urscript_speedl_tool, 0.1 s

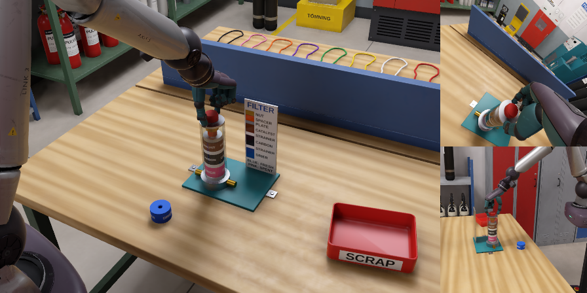R -47 557 893, -1 100 -1, 49 1 87, 26, tips 15 19 124, 16 75 126, 7 44 74, -10 41 65, -21 40 59. Base. Camera 762, -3 59 81, 100 5 0

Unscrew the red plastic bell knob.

speedl(in_tool([0.000, 0.000, 0.000, -0.02, 0.01, 1.21]), a=5)
rq_move(186)
set_thumb([0.000, 0.000, 0.000])
set_index([-0.009, 0.004, -0.005])
set_middle([0.000, 0.000, 0.000])
set_ring([0.000, 0.000, 0.000])
set_little([0.000, 0.000, 0.000])
set_base([0.000, 0.000, 0.00])
